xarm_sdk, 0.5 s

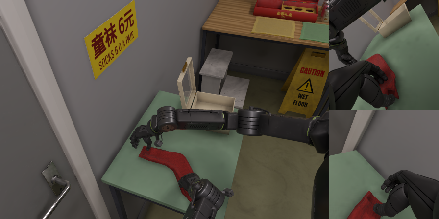R 677 -161 39, 4 1 -100, 99 15 4, 36, tips 13 15 105, 18 63 105, 3 64 105, -10 64 102, -23 66 92. L 431 -82 14, 5 -6 -100, -68 73 -8, 34, tips 13 -15 104, 18 -62 105, 3 -62 105, -10 -62 102, -23 -64 92. Base. Camera 311 353 819, 33 -65 -68, -90 -43 -3
right.set_servo_cartesian([676.8, -161.2, 39.1, 177.7, 0.0, 98.4])
right.set_gripper_position(376)
right.move_thumb(12.9, 15.2, 104.7)
right.move_index(17.7, 63.1, 105.3)
right.move_middle(3.1, 63.7, 105.1)
right.move_ring(-10.5, 64.2, 102.4)
right.move_little(-23.1, 65.9, 91.9)
left.set_servo_cartesian([431.2, -82.1, 14.0, -175.5, 0.1, -137.0])
left.set_gripper_position(358)
left.move_thumb(13.1, -15.0, 104.3)
left.move_index(17.6, -61.6, 105.4)
left.move_middle(3.4, -61.5, 105.3)
left.move_ring(-10.5, -62.0, 102.4)
left.move_little(-23.1, -64.0, 91.9)
base.move(0.0, 0.0, 0.0)

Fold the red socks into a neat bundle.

right.set_servo_cartesian([696.4, -208.6, 90.5, 177.9, 0.0, 101.0])
right.set_gripper_position(430)
right.move_thumb(12.9, 12.2, 104.7)
right.move_index(17.7, 66.2, 105.3)
right.move_middle(3.1, 65.7, 105.1)
right.move_ring(-10.5, 66.2, 102.4)
right.move_little(-23.1, 67.9, 91.9)
left.set_servo_cartesian([437.7, -88.8, 11.4, -175.6, 0.1, -137.0])
left.set_gripper_position(193)
left.move_thumb(13.0, -20.9, 104.4)
left.move_index(17.6, -51.8, 105.3)
left.move_middle(3.4, -51.7, 105.1)
left.move_ring(-10.5, -51.1, 102.4)
left.move_little(-23.2, -54.9, 91.9)
base.move(0.1, -0.1, 0.0)
